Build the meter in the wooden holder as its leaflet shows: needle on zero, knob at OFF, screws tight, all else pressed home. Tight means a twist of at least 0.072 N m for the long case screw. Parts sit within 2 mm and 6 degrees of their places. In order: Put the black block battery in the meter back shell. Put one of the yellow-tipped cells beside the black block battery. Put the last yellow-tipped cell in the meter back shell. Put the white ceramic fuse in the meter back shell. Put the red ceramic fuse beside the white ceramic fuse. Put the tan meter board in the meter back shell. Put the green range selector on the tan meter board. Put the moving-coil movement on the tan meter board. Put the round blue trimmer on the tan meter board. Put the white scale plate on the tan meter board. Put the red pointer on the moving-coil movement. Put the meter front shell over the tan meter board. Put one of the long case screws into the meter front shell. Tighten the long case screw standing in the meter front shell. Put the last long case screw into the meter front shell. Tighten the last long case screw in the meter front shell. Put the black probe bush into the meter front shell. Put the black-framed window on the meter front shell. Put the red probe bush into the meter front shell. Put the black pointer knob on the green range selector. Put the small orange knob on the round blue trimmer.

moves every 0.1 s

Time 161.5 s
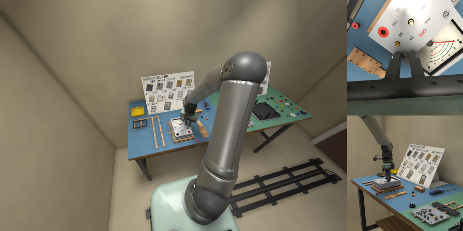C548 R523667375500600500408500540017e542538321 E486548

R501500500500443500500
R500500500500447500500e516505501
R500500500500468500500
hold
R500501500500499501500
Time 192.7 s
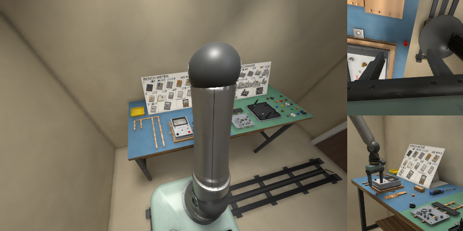C548 R538664351500600500548501412079e517529307 E486548

R500501499500500500500
hold
hold
R500501500500500500460
R500502500500500500460
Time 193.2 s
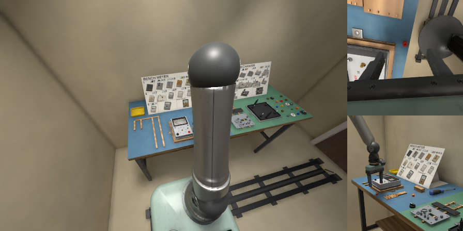C548 R538665351500600500548500412067e518529307 E486548

R500502500500500500460
R500502500500500500482
R500502500
R500503500
R500508500
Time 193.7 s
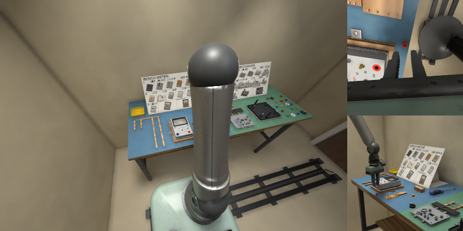C548 R538666351500600500548500412021e518530308 E486548

R500513501
R500515500
R500514500
R500514500
R500515501
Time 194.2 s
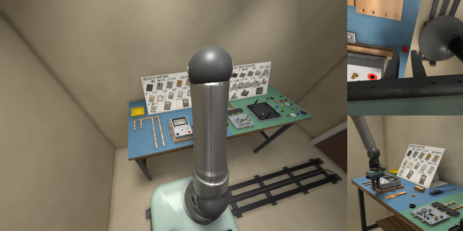C548 R538674351500600500548500412021e519534316 E486548

R500515500
R500513500
R500510500
R500507500
hold
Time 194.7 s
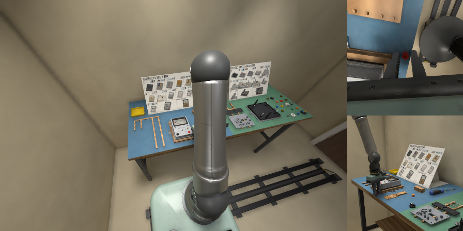C548 R538680351500600500548500412021e521538322 E486548

hold
hold
R500500500500500500479
hold
hold
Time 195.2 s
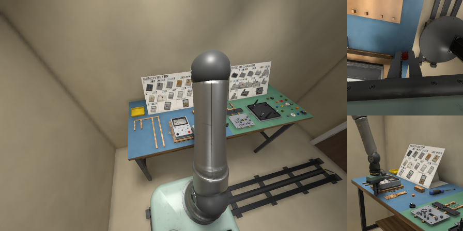C548 R538681351500600500548500412011e521538322 E486548

hold
R500495500
R500487500
R499476500
R498463501
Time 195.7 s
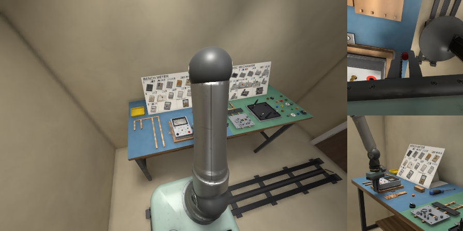C548 R538672351500600500548500412011e519534316 E486548

R492459507
R481465517
R474479523
R474495523
R481506517
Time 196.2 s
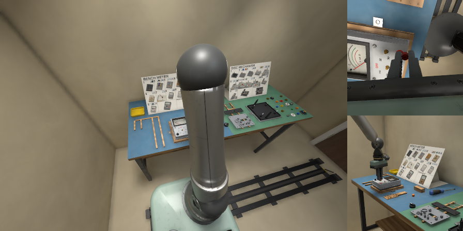C548 R527660360500600500548500412011e512530306 E486548

R490511509
R498510502
R500505500
hold
hold
